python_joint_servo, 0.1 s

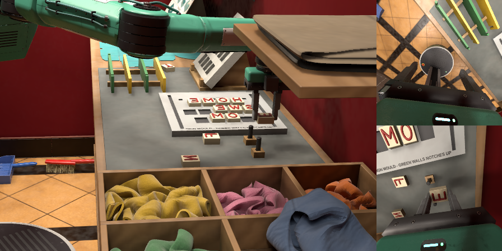R joints 77 80 -83 82 -92 83 -58, 530 -651 99, 0 -1 -100, 86 -50 0, 41. L joints 103 33 -79 132 110 -95 111, 359 83 284, 0 0 -100, 17 -99 0, 110. Torso joints 612. Base. Camera -531 -1686 636, 58 73 -37, 80 -60 4
right.servo_j([1.338, 1.393, -1.453, 1.428, -1.606, 1.452, -1.008])
right.gripper.move(0.041)
left.servo_j([1.790, 0.570, -1.385, 2.301, 1.913, -1.666, 1.932])
left.gripper.move(0.110)
torso.move(0.612)
base.move(0.000, 0.000, 0.000)

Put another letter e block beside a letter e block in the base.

right.servo_j([1.357, 1.387, -1.477, 1.541, -1.616, 1.450, -1.184])
right.gripper.move(0.031)
left.servo_j([1.790, 0.570, -1.385, 2.302, 1.912, -1.666, 1.933])
